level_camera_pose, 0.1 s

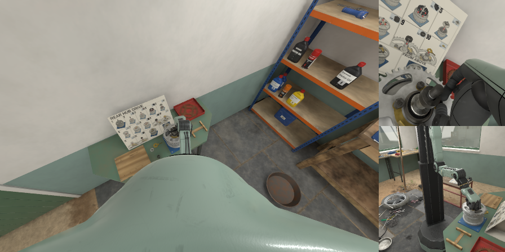R -75 848 502, 0 100 1, -22 -1 98, 0, tips 22 42 129, 25 69 131, 8 54 76, -13 52 68. Base. Head -3 58. Camera 992, 0 85 53, 100 0 0
R481712376500600501478499598000t500500500i500500500m500500500r500500500 B500500500 E500500

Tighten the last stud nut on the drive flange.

R481712376500600502476498597001m500499500r500499500
